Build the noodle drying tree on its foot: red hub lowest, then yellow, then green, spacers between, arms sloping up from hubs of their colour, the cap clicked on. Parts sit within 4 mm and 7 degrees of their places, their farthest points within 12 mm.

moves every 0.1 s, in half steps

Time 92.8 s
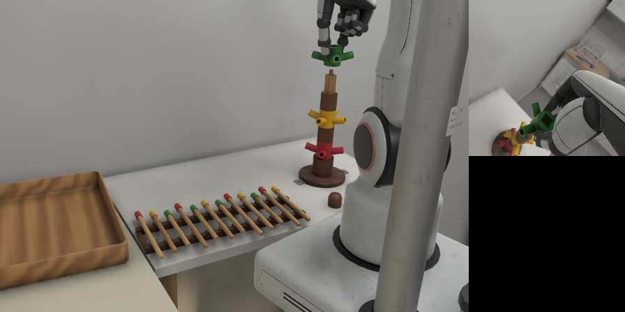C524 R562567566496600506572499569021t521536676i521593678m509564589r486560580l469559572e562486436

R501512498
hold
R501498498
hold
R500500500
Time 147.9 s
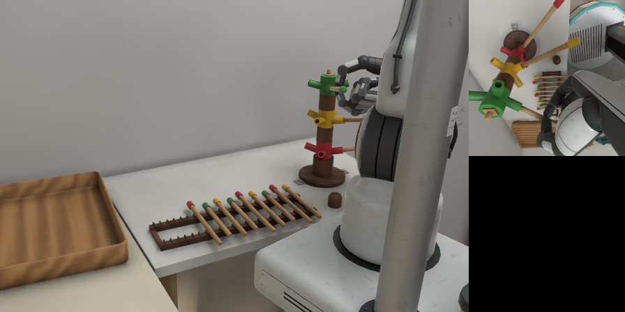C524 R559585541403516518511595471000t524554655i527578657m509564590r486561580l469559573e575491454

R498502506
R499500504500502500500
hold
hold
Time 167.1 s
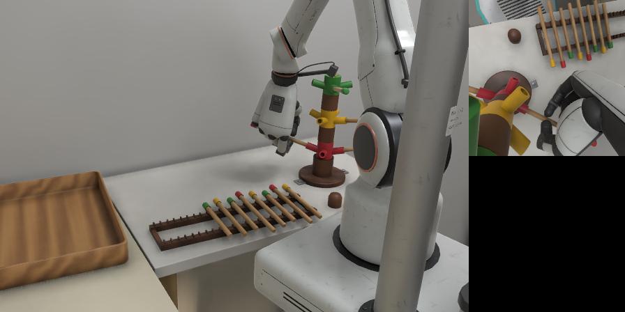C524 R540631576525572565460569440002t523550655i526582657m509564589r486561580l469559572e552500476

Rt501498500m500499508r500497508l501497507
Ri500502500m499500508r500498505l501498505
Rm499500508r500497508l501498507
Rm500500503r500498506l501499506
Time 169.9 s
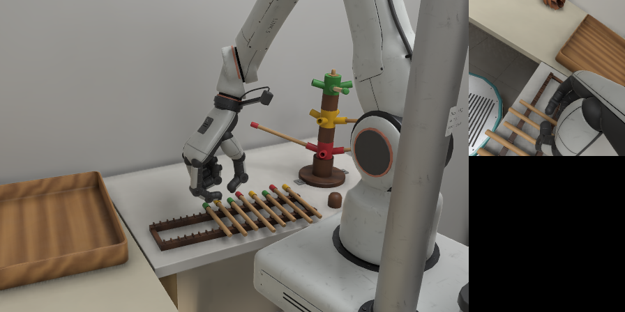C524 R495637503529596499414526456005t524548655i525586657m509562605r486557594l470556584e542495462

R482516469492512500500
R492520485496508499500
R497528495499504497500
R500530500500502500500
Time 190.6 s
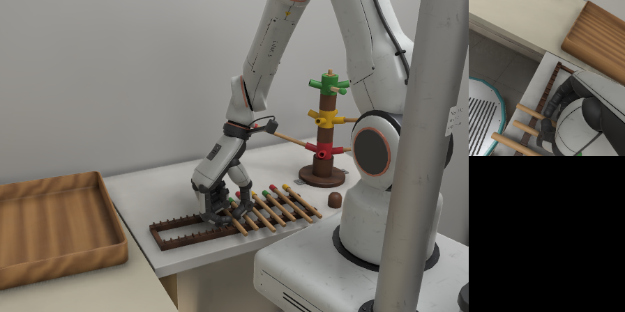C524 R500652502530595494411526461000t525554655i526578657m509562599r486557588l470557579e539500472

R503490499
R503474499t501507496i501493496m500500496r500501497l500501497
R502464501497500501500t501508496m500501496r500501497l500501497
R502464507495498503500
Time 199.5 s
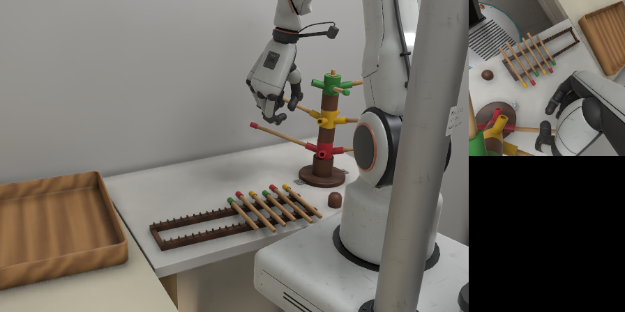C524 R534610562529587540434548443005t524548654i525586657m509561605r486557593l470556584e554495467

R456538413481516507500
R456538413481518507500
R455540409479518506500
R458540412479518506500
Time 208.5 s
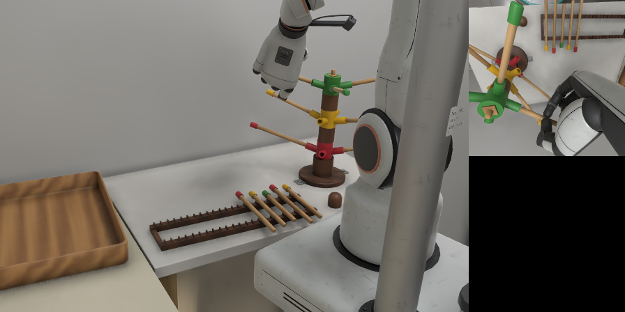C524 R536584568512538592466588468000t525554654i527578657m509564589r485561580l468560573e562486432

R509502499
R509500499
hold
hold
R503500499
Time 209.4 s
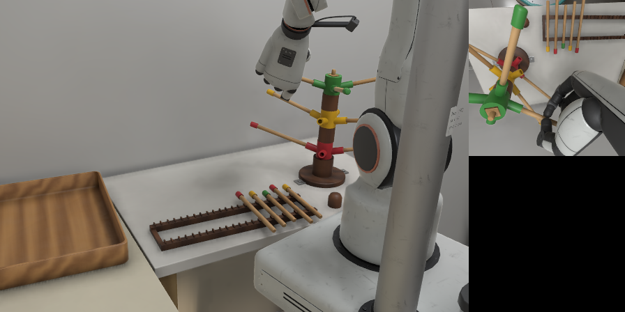C524 R538584568512538592466588468000t524554654i527578657m509564589r485561580l468560573e562486431

R521504498
R528506498499502502500t502509496i501491495
R528508498
R528508498498502499500
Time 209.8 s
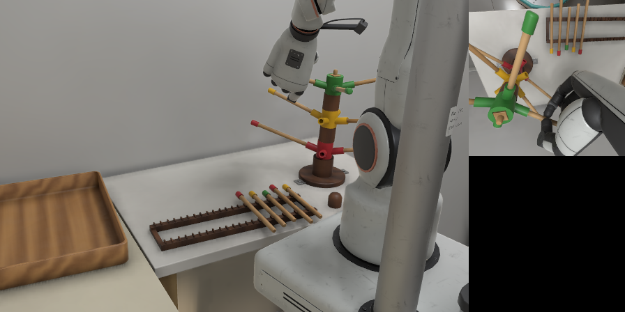C524 R543586568512538592465588468000t524554654i526578657m509564589r485561580l468560573e562486431

R525506499
R517504499
hold
hold
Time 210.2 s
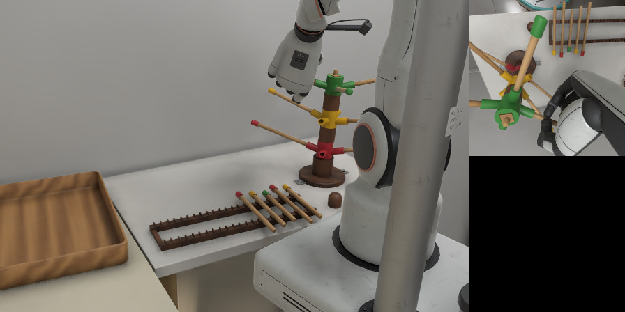C524 R545586568513538591466588468000t523554654i526578657m509564589r485561580l468560573e562486431

hold
Rt502504498i501495497
Rt500501500i500499500
Rt500499500i500501500
Rt500498500i500502500
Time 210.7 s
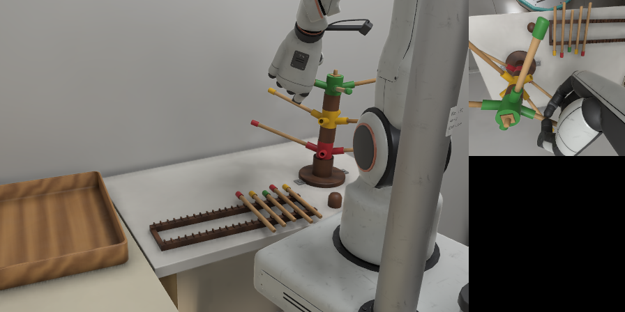C524 R545587568513538591465588468000t523553655i526578658m509564589r485561580l468560573e562486431

Rt500497500i500503500
Rt500497500i499504500m500500501r500500501l500500501
Rt501495500i499506500m500499507r500500504l500499502
Rt501497500i499504499m500497510r500499506l502496505
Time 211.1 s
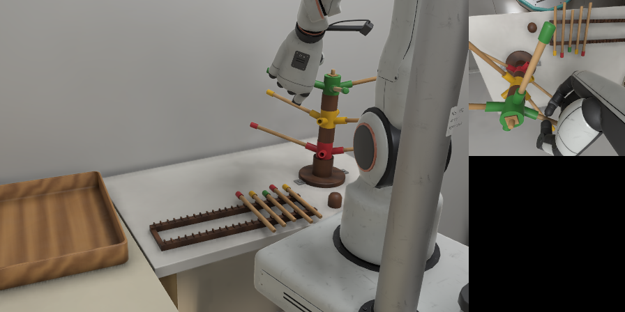C524 R546587568513538591465588468002t523550655i525583657m509563591r485561581l468560574e562486431

Rm500498511r500498504l501498504
Rm499500508r501496506l501498507
Rm499502505r500497505
Rm500500503r500498505l501499505
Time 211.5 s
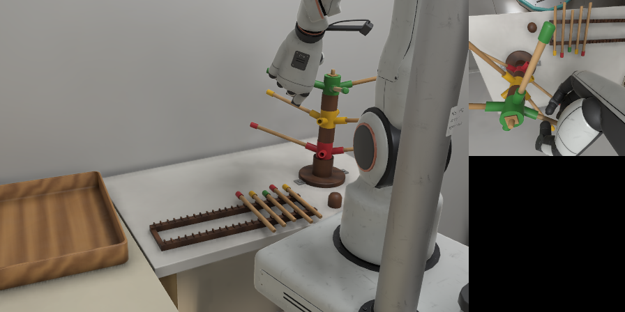C524 R545587568513538591465588468005t524548655i525586657m509562602r486557589l469556581e562486431

Rm500500503r500500503
Rr500500503l501500502
R498496493
R494488479r500500502l501500501
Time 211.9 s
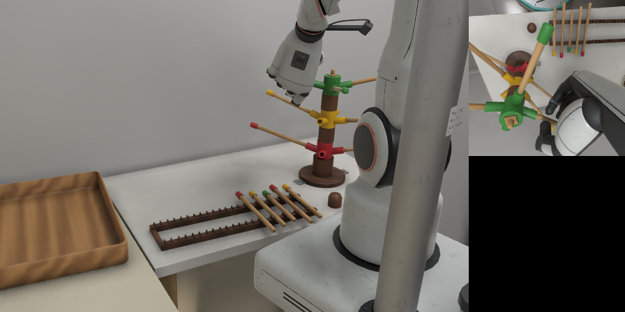C524 R545586567513538591465588468004t524548655i525586657m509561605r486557593l470556584e562486430

R490484470
R490486470499502502500
R491490476498508506500
R491494482495514511500
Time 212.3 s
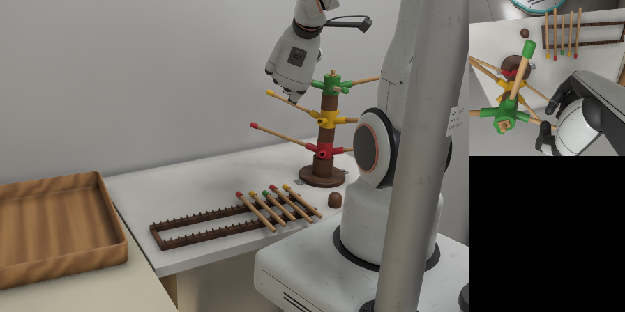C524 R543583561515540591461587469004t524548655i525586657m509561605r486557594l470556585e564486424

R488508479489516515500
R482524471484518518500
R474538461478520516500
R471546453474520515500
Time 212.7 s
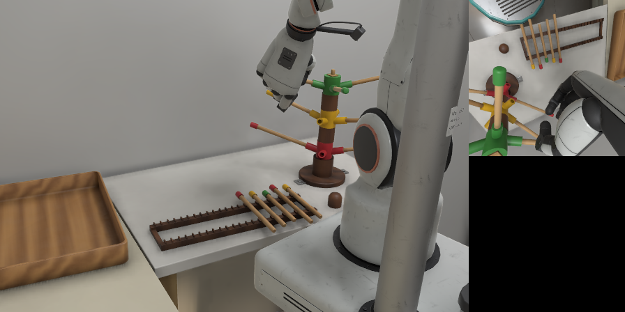C524 R539590553522554581446576464004t524548655i525586657m509561605r486557594l470556585e564486425

R470550449470518516500
R470552449469518513500
R470554449469518513500
R468556446469518513500
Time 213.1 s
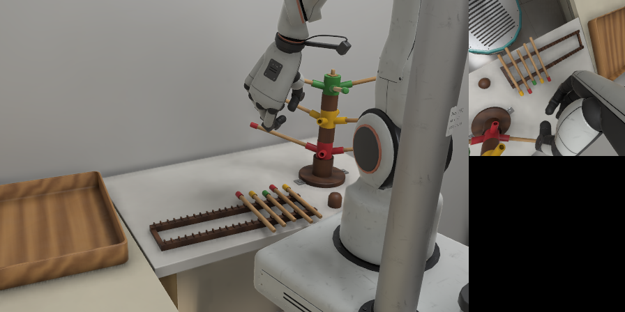C524 R532603541526573563434561457004t524548655i525586657m509561605r486557594l470556585e562486431

R470554447469518511500
R470556447467518511500
R470554449468518509500
R470554449466518508500
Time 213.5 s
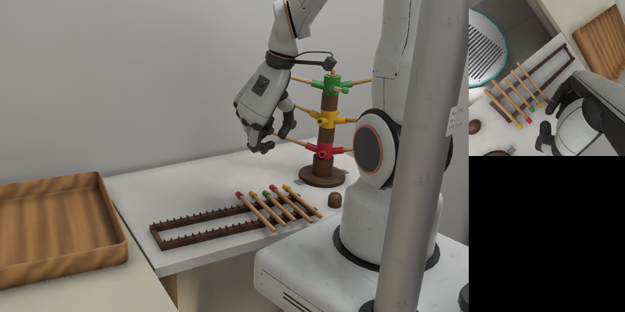C524 R525616529528587541424546454004t524548655i525586657m509561605r486557594l470556585e559487440

R468554446466518508500
R470554447467518506500
R472552449469518505500
R473552452470518503500
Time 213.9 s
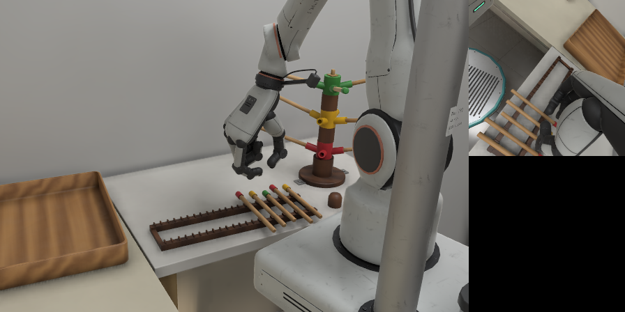C524 R518628516529595514416532456004t524548655i525586657m509561605r486557594l470556585e554489452

R477550459472516502500
R481548467475516501500
R488546479482512499500
R497548491490508499500
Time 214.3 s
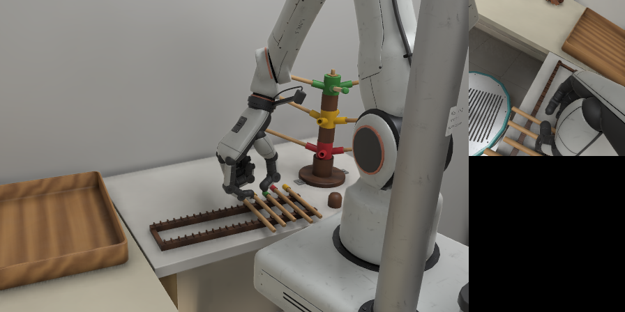C524 R515639509531595495412527460004t524548655i525586657m509561605r486557594l470556585e549494464

R501544498496506499500
R502532501
R500518500
hold
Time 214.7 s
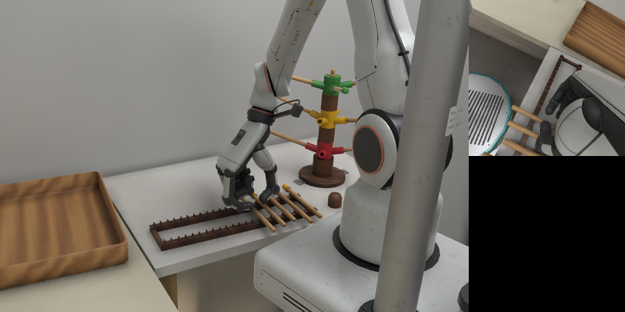C524 R514646509532595493412527461004t524548655i525586657m509561605r486557594l470556585e546498470

R503500499
R503498499
hold
R503506499499498502500
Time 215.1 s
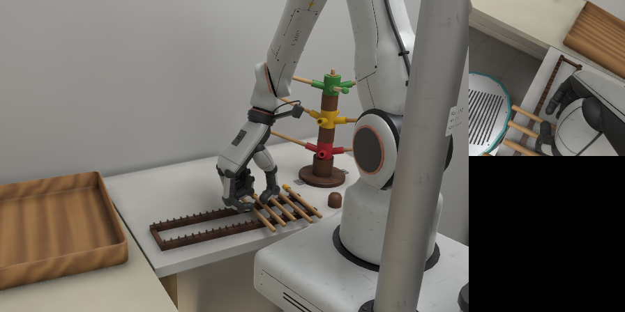C524 R515646509531595493412526461004t524548655i525586657m509561605r486557594l470556585e546497470

R504518499
R504526501
R502526501
R501518498
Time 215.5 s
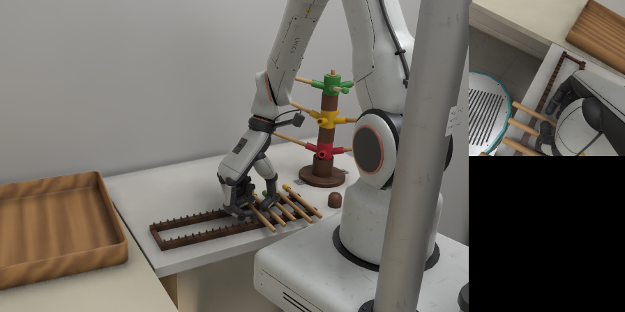C524 R515651509531595493412526461004t524548655i525586657m509561605r486557594l470556585e545500474

R501508498
hold
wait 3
Rt500503500i500497500
Rt500505500i500495500
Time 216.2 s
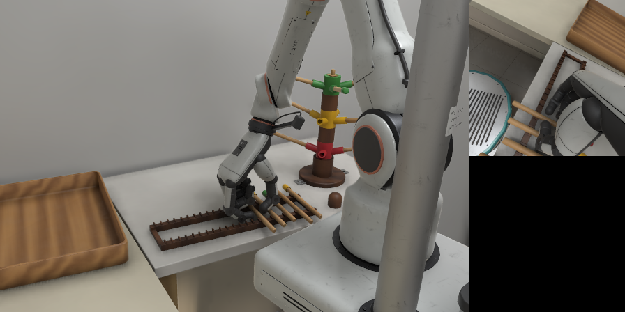C524 R515652509531595493412526461002t524549655i525585657m509561605r486557594l470556585e545500475

Ri501495500
Rt500504500i501494500
Rt500503500i501494500
Rt500503500i500494500
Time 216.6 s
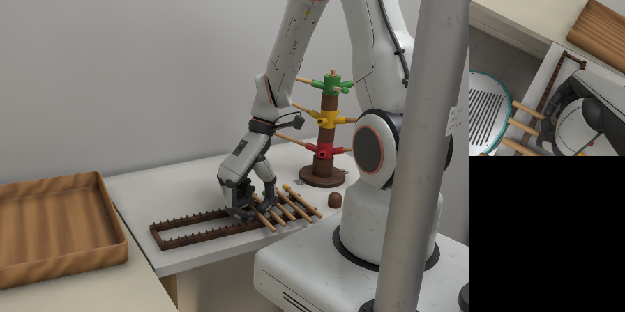C524 R515652509531595493412526461000t524553655i526579658m509561605r486557594l470556585e545500475

Rt500500499i500498499
Rt501502497i501497497m500500498r500501498l500500498
R503500499i501497497m500500496r500501496l500500496
Rt501505498i501495498m500500495r500500496
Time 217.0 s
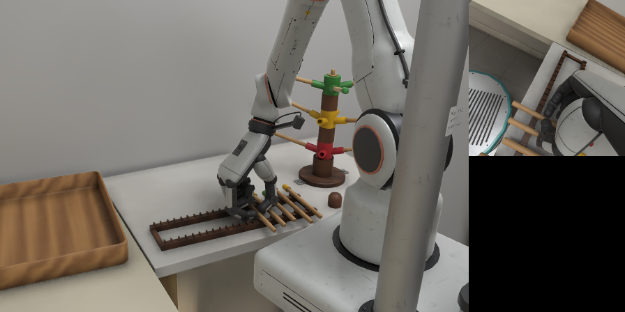C524 R515652509531595493412526461000t525553654i527578656m509562602r486557591l470556582e545500475

Rt500506498m500500495r500500496l501501496
Rm500500496r500501496l501501497
R501496498t501507497i501494497m500500496l501501497
R500482500m500500496r500501497l500501497
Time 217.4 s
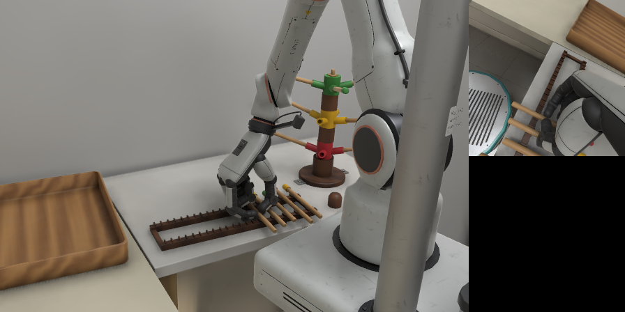C524 R515652509531595493412526461000t524553654i527578657m509562597r486558586l470557578e545500474

R502464501501500503500t501508497i501493497m500501496r499501497l500501497
R505442504500498506500i501492496m500501497r499501497l500501497
R508424509500494513500t501507497i501493497m500501497r499501497l500501497
R513404527505492518500t501508496i501493496m500501497r500501497
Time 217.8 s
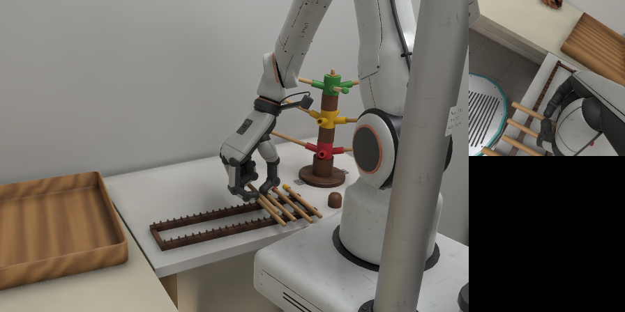C524 R516638511524597496411520458000t524553655i526578657m509563592r486559582l469559574e550495467

R522392544511490518500t501509496i501492496m500501497r500501497l500501498
R526386558517488518500t501510495i501491495r500502498
R528388565520486517500i502491495m500500498
R531394568522486515500r500502499
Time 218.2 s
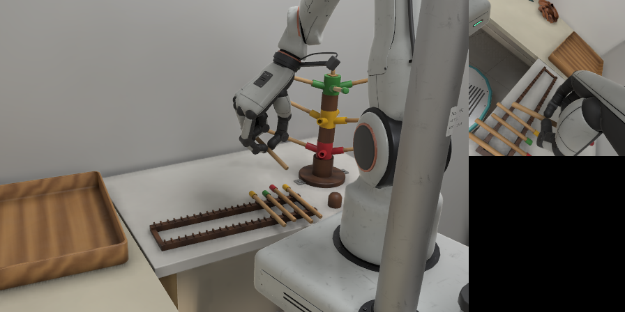C524 R520613524509599512413514452000t524553655i526578657m509564589r486561580l469559573e557490454

R532396573523490513500
R536400574522492511500
R538400579519496512500
R542412582513508512500
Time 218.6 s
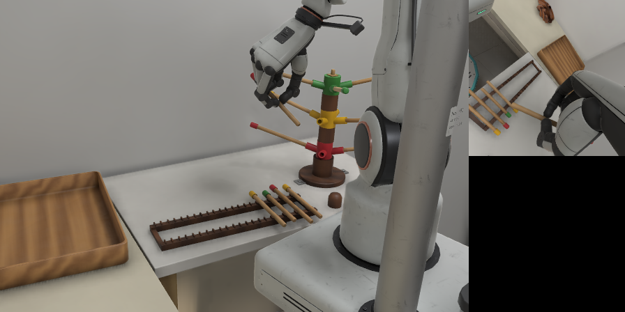C524 R528591541498596527414512451000t524553655i526578657m509563589r486561580l469559573e561488448

R544424587507518511500
R544446581495530509500
R540464575486540506500
R538476573478548504500
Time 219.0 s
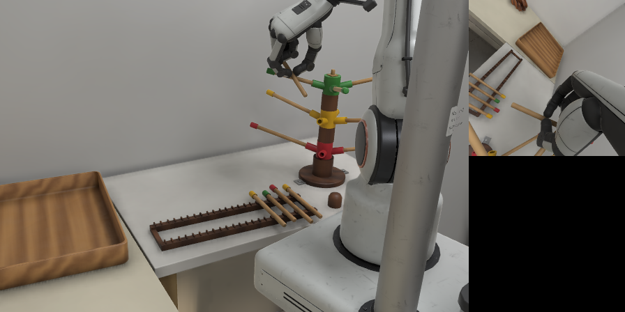C524 R537581558498598522404504472000t524553655i526578657m509563589r486561580l469559573e564490457

R539482571474552504500
R538488568474552504500
R538492566474552504500
R539498562474552502500
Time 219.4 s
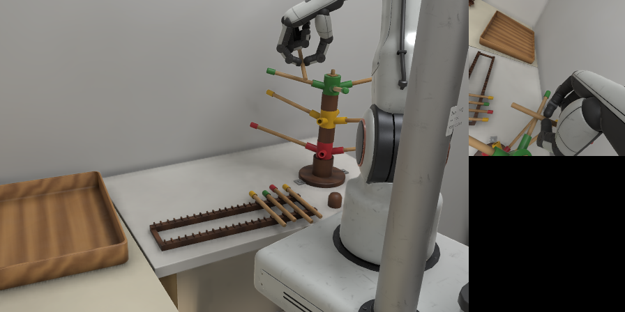C524 R545578572499600500401499511000t524553655i526578657m509563589r486561580l469559573e567496471

R540504560472552502500
R540512560475550501500
R540522560477546499500
R541538559484540497500
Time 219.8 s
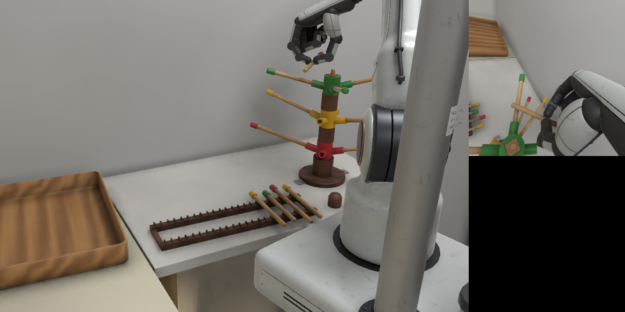C524 R553582584495598481411504545000t524553655i526578657m509563589r486561580l469559573e571505484

R542556559489532495500
R546580554499518489500
R548602548507504483500
R546614539514494481500
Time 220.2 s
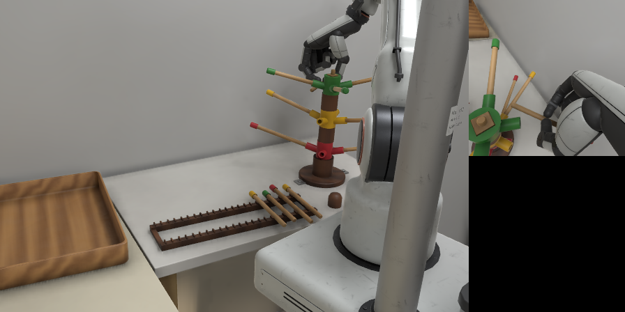C524 R564600596501598480416512553000t524553655i526578657m509563589r486561580l469559573e575515494

R542614534517486480500
R537604524517482480500
R531590520516480482500
R525570514517480486500
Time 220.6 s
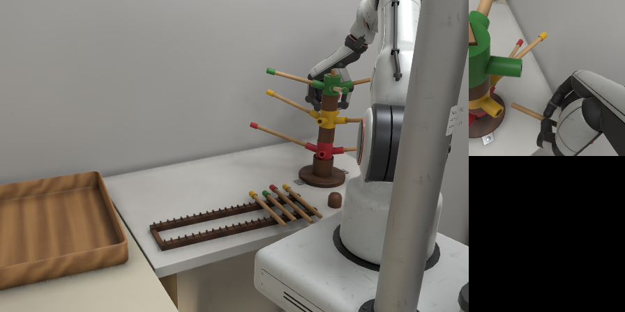C524 R572622602516598491412518543000t524553655i526578657m509563589r486561580l469559573e576523500

R516550509516482490500
R506528500511486493500
R499514489506490495500
R495504482
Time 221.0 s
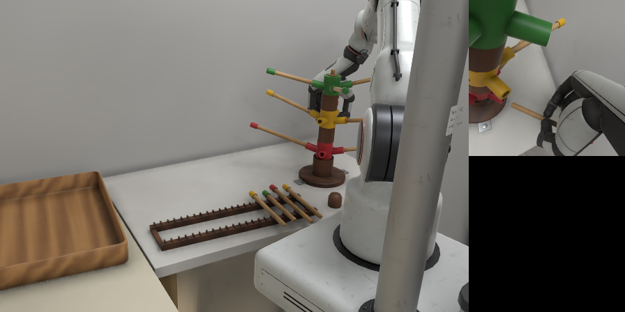C524 R574628602521598499409520536000t524553655i526578657m509563589r486561580l469559573e576523501

R494502479t502507497i501493496m500501500
R496502484502500501500t501505498i500496498
hold
Rt501505498m500500501r499500500
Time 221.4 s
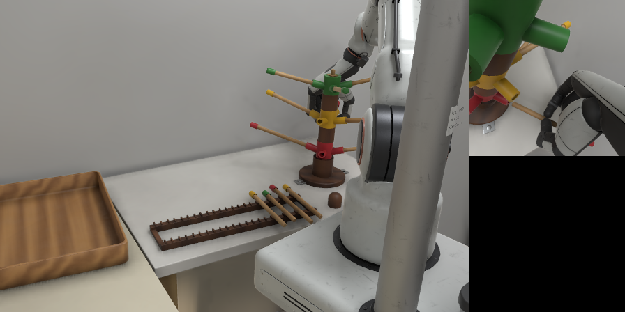C524 R573628600520598500409519536000t524553655i526578657m509564589r486561580l469559573e575521499

hold
R499498497
R499498496496500501500
R500498492491500501500
R499500491
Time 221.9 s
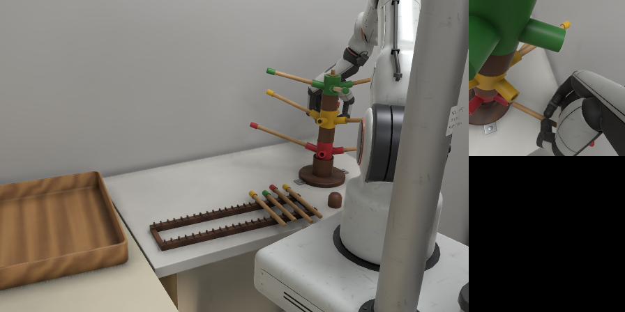C524 R573628599520598496408520535000t524553655i526578657m509564590r485561580l469559573e575522500

R498500493
R497498491
R497498491
R497498489
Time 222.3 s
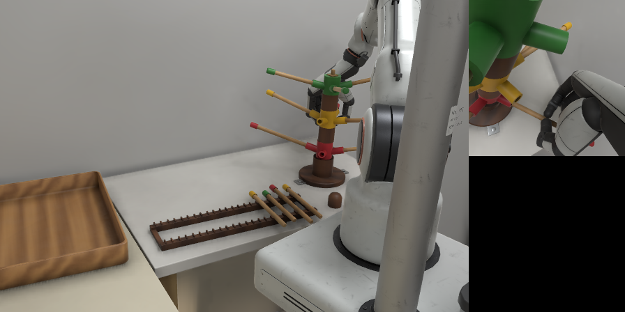C524 R573629598520598496409520535000t524553655i526578657m509564590r485561580l469559573e575521499

R497500489
hold
Ri501495497
Rt501506497i501494497
Rt501507496i501493496
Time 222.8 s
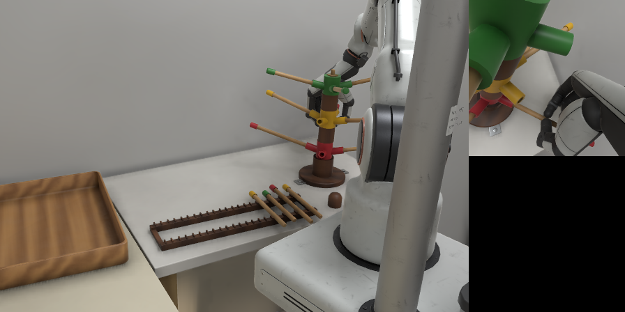C524 R572629597520598496409520535000t524553655i526578657m509564590r485561580l469559573e575521499

R498498493t502509496i502492496
R496500486i502491495
R493502477t502510495m500500499r500500499
R490504472503498499500
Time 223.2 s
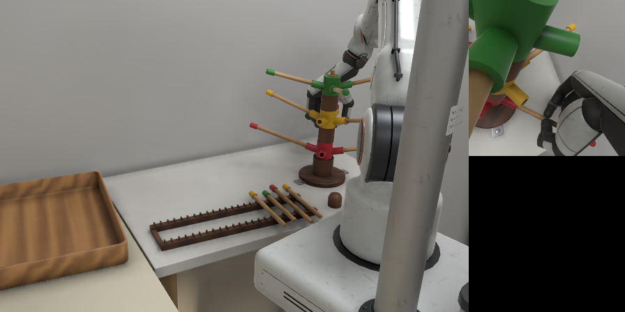C524 R572629595520598496409520535000t523554655i526578657m509564589r485561580l469559573e575519498

R489504469
R490506470
R490506472500500500500
R492504479
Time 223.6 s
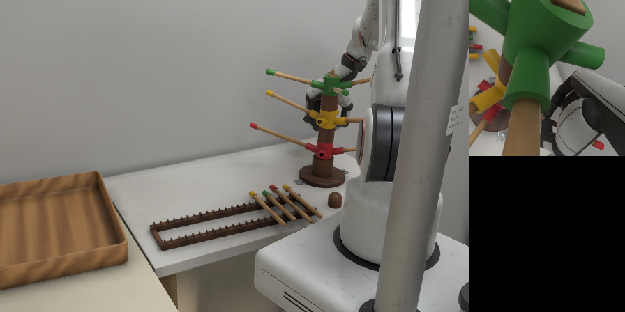C524 R570630591521598497408520535000t523554655i526578657m509564589r485561579l469559572e574515494

hold
hold
hold
R495504482t504514493i502487492m500500501
R491508474497502501500t505516492i503484491
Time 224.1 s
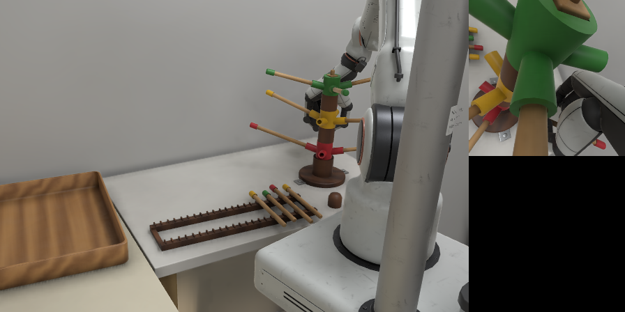C524 R570630590521598497408520535000t523554655i526578657m509564589r485561579l469559572e574514494

R490510470495502503500i503484490
R491510468495502503500
R491508468m500500499
R493506469497502501500i495482488
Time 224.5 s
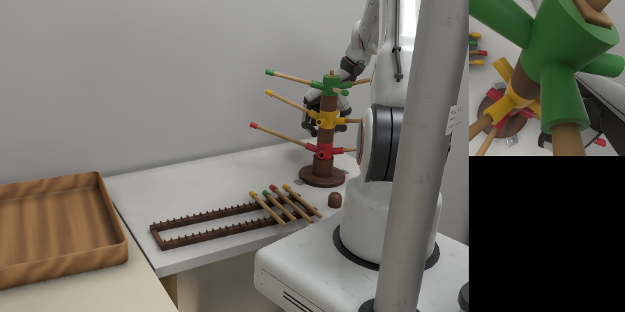C524 R568632586519598495409519537000t522554655i536578657m509564589r485561579l469559572e573512492

Rt507517491i494483489
R500506487497498501500t508518489i496487493
Rt503514493i499492497
Rt503515493i501490496
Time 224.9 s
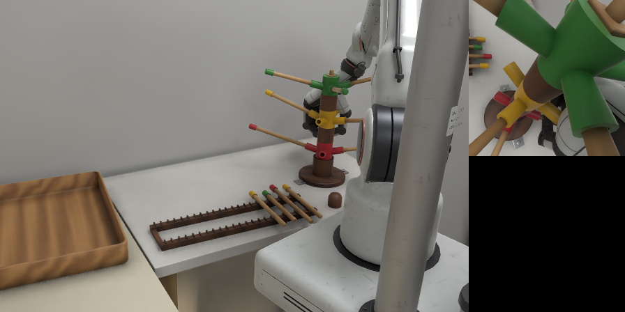C524 R567632583518598493409519536000t523556654i527572653m509564589r485561579l469559572e573512492

Rt504515492i502489495
Rt504516492
Rt504515492m500500501
Rt503508495i500497498m500499505r500499502l501498503
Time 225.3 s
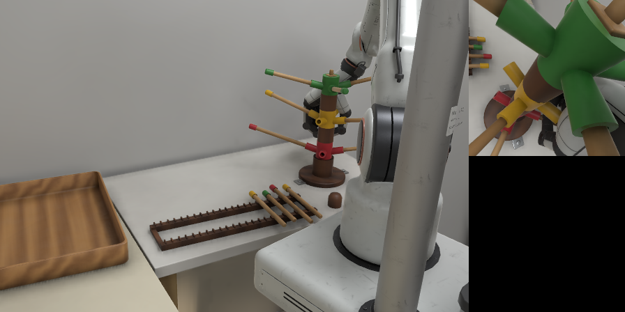C524 R567632583518598493409519536000t523556654i528571654m509564589r485561579l469559572e573512492

Rt502498499i498508501m500498512r500498505l502496506
Rt502492501i497514503m500500511r500497512l501497510
Rt502491501m500499506r500498511
Rt501491501i498511503m500500503r500499507
